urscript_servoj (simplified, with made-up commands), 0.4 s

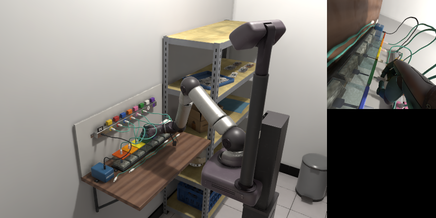R joints 18 61 -11 94 -64 -77 -45, 670 -85 975, 95 1 -30, 3 99 14, 0, tips 17 36 105, 19 56 107, 6 45 62, -10 43 56, -22 42 51. Torso joints 759. Base. Camera -328 1153 1854, 51 -76 -41, -83 -56 0
servoj([0.3087, 1.0572, -0.1947, 1.6338, -1.1198, -1.3498, -0.7779])
rq_move(255)
set_thumb([0.017, 0.036, 0.105])
set_index([0.019, 0.056, 0.107])
set_middle([0.006, 0.045, 0.062])
set_ring([-0.010, 0.043, 0.056])
set_little([-0.022, 0.042, 0.051])
set_torso([0.759])
set_base([0.000, 0.000, 0.0000])

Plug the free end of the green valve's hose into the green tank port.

servoj([0.3110, 1.0820, -0.1912, 1.6215, -1.1166, -1.3533, -0.7850])
set_thumb([0.020, 0.051, 0.097])
set_index([0.022, 0.041, 0.098])
set_ring([-0.010, 0.044, 0.056])
set_little([-0.021, 0.041, 0.052])
set_base([0.000, 0.000, 0.0003])
